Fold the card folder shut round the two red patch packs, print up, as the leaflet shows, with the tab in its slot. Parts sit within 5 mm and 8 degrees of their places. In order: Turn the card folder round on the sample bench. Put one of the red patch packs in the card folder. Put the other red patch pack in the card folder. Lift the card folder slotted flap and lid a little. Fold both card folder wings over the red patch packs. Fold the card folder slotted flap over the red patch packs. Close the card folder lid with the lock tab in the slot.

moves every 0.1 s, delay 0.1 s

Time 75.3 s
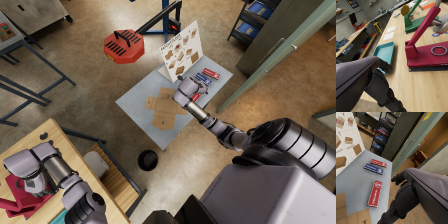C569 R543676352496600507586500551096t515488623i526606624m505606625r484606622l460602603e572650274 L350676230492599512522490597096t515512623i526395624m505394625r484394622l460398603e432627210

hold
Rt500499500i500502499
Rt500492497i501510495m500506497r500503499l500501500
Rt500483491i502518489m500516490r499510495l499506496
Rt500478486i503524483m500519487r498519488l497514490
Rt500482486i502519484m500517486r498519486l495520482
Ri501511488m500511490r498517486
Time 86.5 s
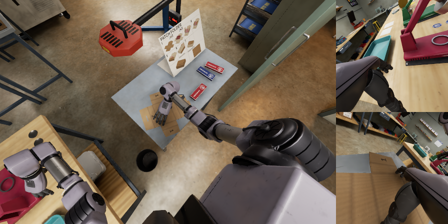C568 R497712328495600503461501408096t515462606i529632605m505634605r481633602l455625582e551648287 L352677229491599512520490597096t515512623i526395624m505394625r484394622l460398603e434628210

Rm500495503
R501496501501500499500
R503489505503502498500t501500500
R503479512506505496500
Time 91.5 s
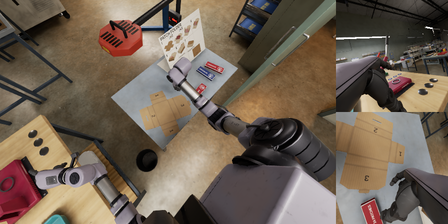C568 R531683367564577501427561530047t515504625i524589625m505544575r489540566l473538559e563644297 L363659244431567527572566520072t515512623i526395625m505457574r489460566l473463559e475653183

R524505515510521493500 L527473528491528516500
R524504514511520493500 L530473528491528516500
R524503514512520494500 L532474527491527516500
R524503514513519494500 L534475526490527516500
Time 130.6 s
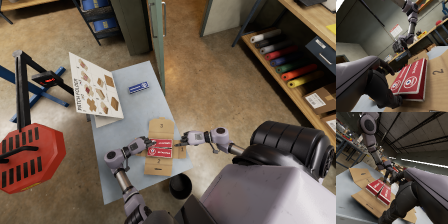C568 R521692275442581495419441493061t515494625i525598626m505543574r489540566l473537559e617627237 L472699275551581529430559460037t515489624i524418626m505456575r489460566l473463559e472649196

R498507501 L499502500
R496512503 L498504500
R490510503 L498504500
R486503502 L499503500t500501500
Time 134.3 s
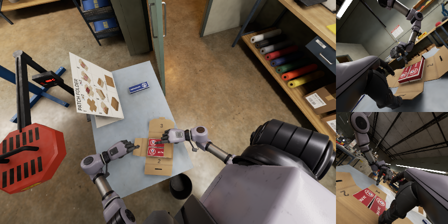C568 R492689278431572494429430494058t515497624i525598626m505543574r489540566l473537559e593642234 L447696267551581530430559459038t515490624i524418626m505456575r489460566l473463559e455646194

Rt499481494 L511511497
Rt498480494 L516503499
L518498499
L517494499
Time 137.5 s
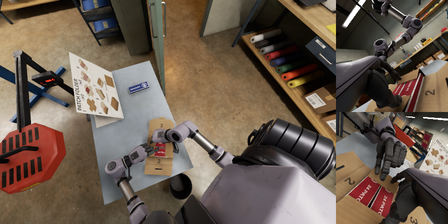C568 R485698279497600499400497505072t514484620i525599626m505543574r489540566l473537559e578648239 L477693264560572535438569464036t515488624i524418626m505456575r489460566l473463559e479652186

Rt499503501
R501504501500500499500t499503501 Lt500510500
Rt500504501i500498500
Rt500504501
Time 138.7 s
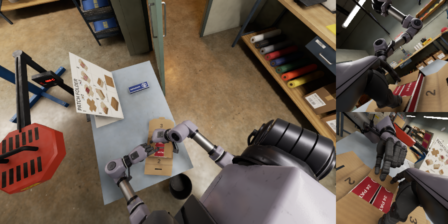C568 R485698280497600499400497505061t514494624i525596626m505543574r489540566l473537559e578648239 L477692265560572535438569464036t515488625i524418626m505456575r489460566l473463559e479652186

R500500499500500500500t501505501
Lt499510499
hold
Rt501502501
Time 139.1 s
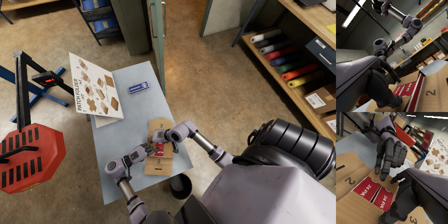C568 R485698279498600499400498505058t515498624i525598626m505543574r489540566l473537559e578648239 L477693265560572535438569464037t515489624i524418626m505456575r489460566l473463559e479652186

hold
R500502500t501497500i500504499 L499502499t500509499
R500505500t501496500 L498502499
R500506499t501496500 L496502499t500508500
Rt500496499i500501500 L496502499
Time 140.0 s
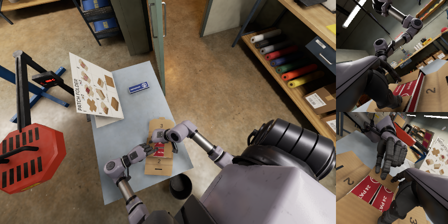C568 R485698280498600499400498505066t516492624i526603625m505543574r489540566l473537559e577648239 L476693265560572535438569464036t516488624i524418626m505456575r489460566l473463559e478652186

Rt500498499 Lt499508500
hold
Ri500498501
R504505499
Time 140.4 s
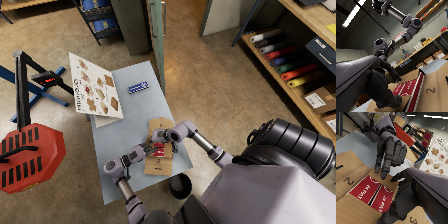C568 R484698280498600499400498505067t516491624i526602625m505543574r489540566l473537559e577648239 L476693265560572535438569464036t515488624i524418626m505456575r489460566l473463559e478652186

R505505499t500501500
R507505498
R507505498t499502500
R506505498501500500500
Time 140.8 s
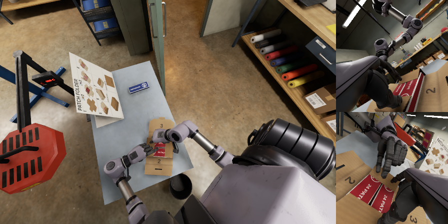C568 R486698280498600499400498505064t516492624i525601626m505543574r489540566l473537559e579648239 L476693265560572535438569464036t515488624i524418626m505456575r489460566l473463559e478652186

R504506499501500499500t500502500i500501500
R503506499500499499500t500503501
hold
hold
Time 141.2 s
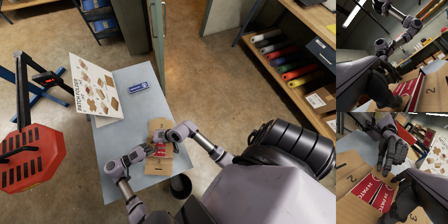C568 R487699280500600499400500505064t516493624i525601626m505543574r489540566l473537559e578648239 L476693265560572535438569464036t515488624i524418626m505456575r489460566l473463559e478652186

Rt499502500
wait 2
R502505499500500500500t498502500i500500499 L500500499t499509500
R502506499500500499500 L499492496499498500500t499513499i500496500
R501506499501500498500i500500499 L497484492497495500500t499517499i501493500
Ri500500499 L495482485494489500500
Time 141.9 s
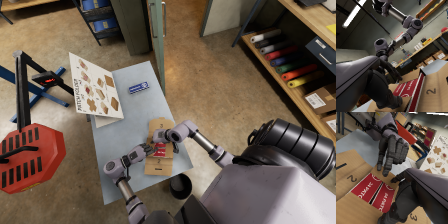C568 R486699280501600499400501505063t515494624i525601626m505543574r489540566l473537559e578648239 L475689263558573535439568460049t514500624i524414626m505456575r489460566l473463559e480652183

Ri500500499 L495485480491483499500t500500501
Ri500502498 L496490476490478498500t501494501
Ri500504498 L496493475491476497500t501493501i500499500
Ri501505497 L496495474491476496500
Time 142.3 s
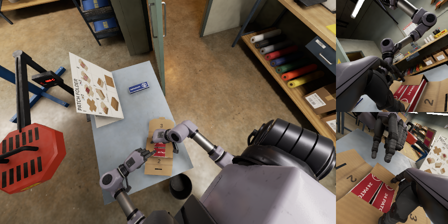C568 R486699280501600500400501505062t515494624i525601626m505543574r489540566l473537559e578648239 L472685254549577541455562436050t515499624i524411626m505456575r489460566l473463559e488651165

Ri501506497 L496496475492476495500
Rt500501500i501507496 L495497474492476494500
Ri501507496 L495499474493476494500
Ri500505497 L493503474493477494500
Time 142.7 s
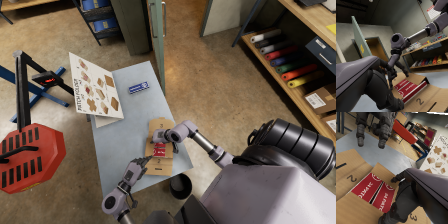C568 R487699280502600500400502505065t515495624i526606624m505543574r489540566l473537559e578648239 L470683246541579546481556420049t515497624i524410626m505456575r489460566l473463559e496646146

Ri500502499 L493510474494478495500
Ri500500501 L494521479495483496500
Rt501501501i500497502 L495531484495487497500
Ri499495502 L496533494497493499500
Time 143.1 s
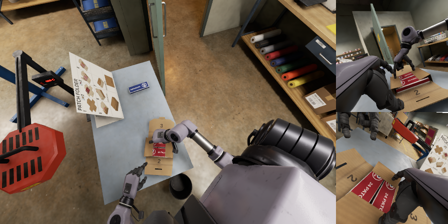C568 R487699280503600500400503505066t514495624i526610622m505543574r489540566l473537559e577648239 L467689236534580549508550414049t515497624i524410626m505456575r489460566l473463559e501640137

Ri499494502 L497529503499497500500
Ri499493502 L498520512
Rt501501500i499492503 L499510518
Rt502501500i499492503 L500499526
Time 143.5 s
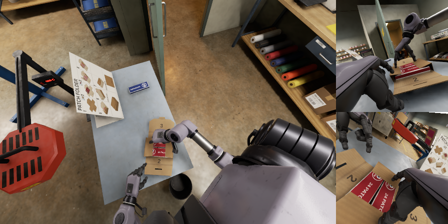C568 R486699280502600500400502505066t515494624i526607623m505543574r489540566l473537559e577648239 L466699238532581550512549413049t515497624i524410626m505456575r489460566l473463559e501643143

R503505499i499491503 L501492531
Ri499491503 L499483526500499497500
Ri499491503 L498477519501497494500
Ri499492502 L496476520501495491500
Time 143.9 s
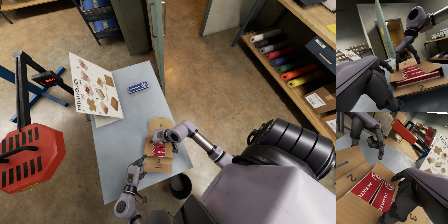C568 R486699280502600500400502505063t515494624i526603625m505543574r489540566l473537559e577648239 L465693250534579550516548414051t515499624i524410626m505456575r489460566l473463559e502646150

L496479526501493488500t500497500
L495486530500493486500
L495493530500493486500
L495501527500494486500t500495501
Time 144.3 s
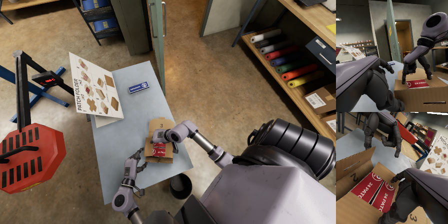C568 R486699280502600500400502505063t515494624i525601626m505543574r489540566l473537559e578648239 L464687262543572554533544416051t515499624i524410626m505456575r489460566l473463559e501648159

L496507522501495487500
L496511514500496488500t500495501
L496513509499496489500
L496512504498497491500
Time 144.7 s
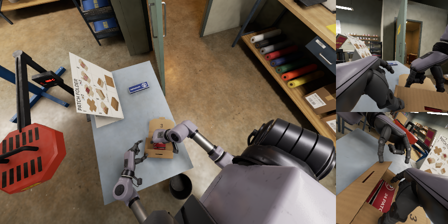C568 R486699280501600500400501505063t515494624i525601626m505543574r489540566l473537559e578648239 L462690269552563557545536419048t517497625i524410626m505456575r489460566l473463559e499650166

L497510501498497492500t498497500
Ri500496501 L498509499498497493500t497497500
L499509497498497494500
Lt496498499
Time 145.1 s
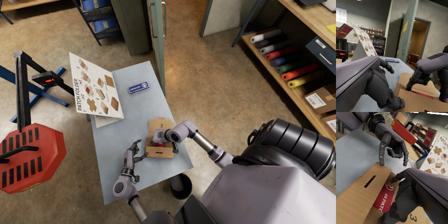C568 R486699280502600500400502505063t515494624i525601626m505543574r489540566l473537559e578648239 L461692269557559557551529419047t518496625i524410626m505456575r489460566l473463559e497651167

L500504498t495499499
Lt494501499
Ri500496501
Lt493502500
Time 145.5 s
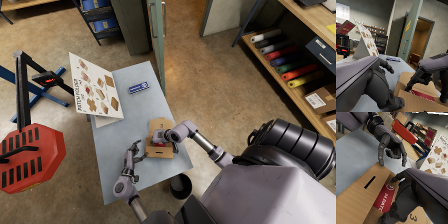C568 R486699280502600500400502505063t515494624i525601626m505543574r489540566l473537559e578648239 L461693269557558558553527420046t517494624i524410626m505456575r489460566l473463559e497651167

Ri500497501
Rt502501500 Lt493502500
Lt494503499
Lt494503499
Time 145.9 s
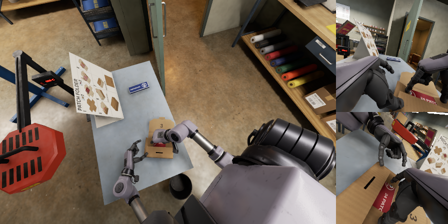C568 R487699280502600500400502505063t516494624i525601626m505543574r489540566l473537559e578648239 L461693269557558558553527420047t515495625i524410626m505456575r489460566l473463559e497651167

hold
Lt495503499
Lt495503499
hold
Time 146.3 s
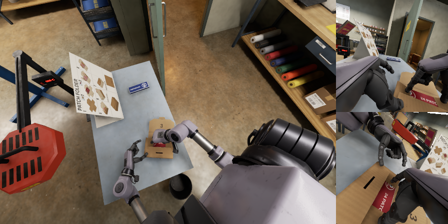C568 R487699280502600500400502505063t516494624i525601626m505543574r489540566l473537559e578648239 L461693269557558558553527420048t515496624i524410626m505456575r489460566l473463559e497651167

Ri500497501 Lt495503500
hold
hold
R501498499i500498501 L501503498
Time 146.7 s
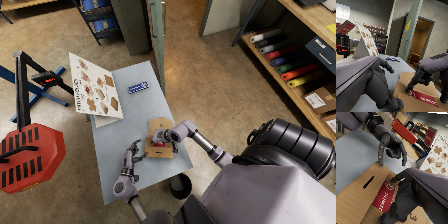C568 R487699280502600500400502505062t516494624i525601626m505543574r489540566l473537559e578648239 L460693269557558558553527420048t514497625i524410626m505456575r489460566l473463559e497651167

R500490500499500500500 L501504498t496503499
R498482508498496501500
R495480519497492501500t499498501i500502500 L502504499t495504499
R487487530496489501500t498497500i500503499
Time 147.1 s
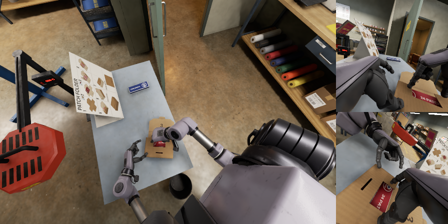C568 R486693283502600498400502499061t517494624i525598627m505543574r489540566l473537559e577650246 L460693269557558558553527420048t515496624i524410626m505456575r489460566l473463559e496651167

R480496534494486501500t498497500i500504499 L501504499t495505499
R475506530494484501500
R473513522494483502500
R477519507494484502500 Lt494504500
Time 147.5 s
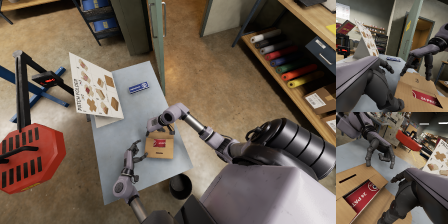C568 R476694295501599490403499477066t515491624i526602626m505543574r489540566l473537559e565652266 L460693269557559557553527420049t516497624i524410626m505456575r489460566l473463559e496651167

R485520496494487502500
R494516489496491501500
R500510489498494501500 Lt493503499
R506505493
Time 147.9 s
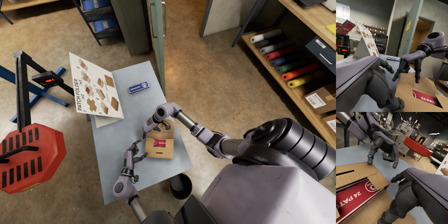C568 R472701291501599484407495463066t515491624i526602626m505543574r489540566l473537559e558652267 L460693269557558557553527420048t516496625i524410626m505456575r489460566l473463559e496651167

R509503497500499500500
R510501499
R509500500 Lt492504499
R507500500 Lt492504499
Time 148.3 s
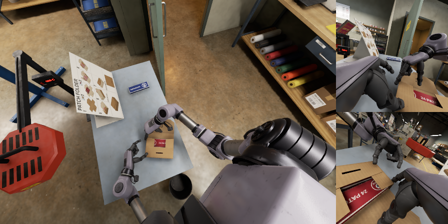C568 R476701291501599484408495462066t515491624i526602625m505543574r489540566l473537559e561652267 L460693269557558557553527420048t516496625i524410626m505456575r489460566l473463559e496651167

Ri500499500
hold
hold
Ri500499500 Lt492504498
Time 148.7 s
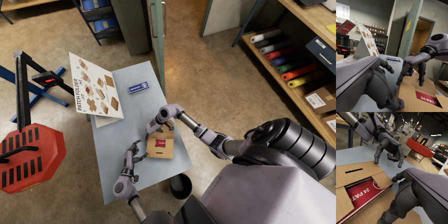C568 R476701291501599484407495462066t515491624i526602625m505543574r489540566l473537559e562652267 L460693269557558557553527420048t516496624i524410626m505456575r489460566l473463559e496651167

hold
Lt491504498
R499500499
R497500500
R497500500 Lt492502499
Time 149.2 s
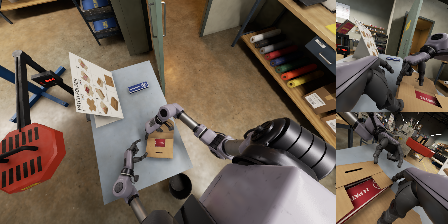C568 R476701291501599484407495462066t515491624i525601625m505543574r489540566l473537559e561652267 L460693269557558557553527420048t515497623i524410626m505456575r489460566l473463559e496651167

R497500500
Lt492501499
Lt492500500
hold
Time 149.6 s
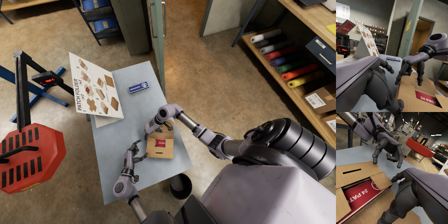C568 R475701291501599484407495462066t515491624i525601625m505543574r489540566l473537559e560652267 L460694269557558557553527420048t515496623i524410626m505456575r489460566l473463559e496651167

Lt492499500
hold
hold
R500492500 Lt492500499
R500485500
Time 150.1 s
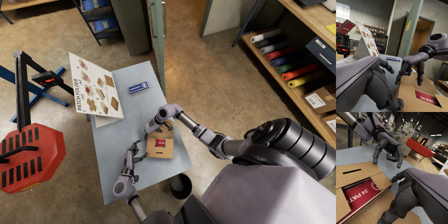C568 R475701291501599484407495462066t515491624i525601625m505543574r489540566l473537559e561652267 L461694269557558557553527420047t516495624i524410626m505456575r489460566l473463559e496651167

R504485499
R509490498
R513497498
R514501498
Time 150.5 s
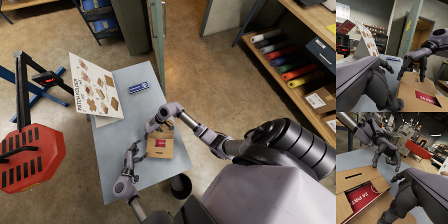C568 R478695290501599484407495462066t515491624i525601625m505543574r489540566l473537559e564652267 L461694269558558557553527420047t515495624i524410626m505456575r489460566l473463559e496651167

R510505499
R504507499
R499506500 Lt492501500
R497502500
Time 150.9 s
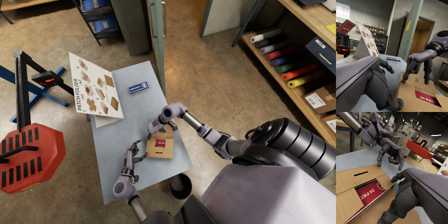C568 R480698290501599484407495462066t515491624i525601625m505543574r489540566l473537559e566651266 L461694269557558557553527420047t515495624i524410626m505456575r489460566l473463559e496651167

R496500501i500501500
R496500501
hold
hold
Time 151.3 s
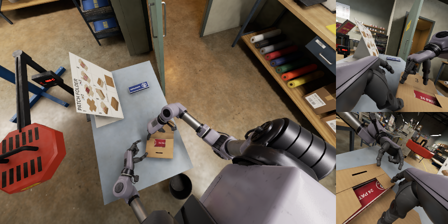C568 R479698290501599484408495462066t515491624i526602625m505543574r489540566l473537559e565652267 L460693269557558557553527420047t515495624i524410626m505456575r489460566l473463559e496651167

hold
R500490502500498501500t500501500i500498500 Lt491502499
R500481505499496503500
R501477515499490507500 L501504500
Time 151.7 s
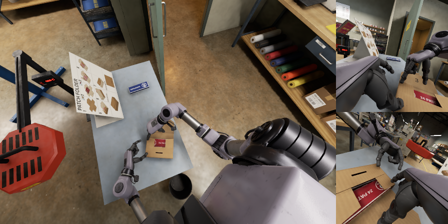C568 R479695291500599484408494461065t515492624i525601626m505543574r489540566l473537559e565651268 L461693269557558557553527420046t515495624i524410626m505456575r489460566l473463559e496651167

R502479523499484510500 L501505499
R502483531500482513500 L501506500t491503500
R501488533500484515500
R501494529500488513500 L502505499
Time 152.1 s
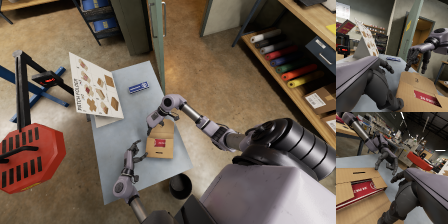C568 R479687302486597481423478441064t515492624i525600625m505543574r489540566l473537559e564649281 L460694269558558557553526420047t516495625i524410626m505456575r489460566l473463559e496651167

R501498522500492510500 Lt490503499
R500501512500496505500
Lt490504498
R500500500 Lt489505498
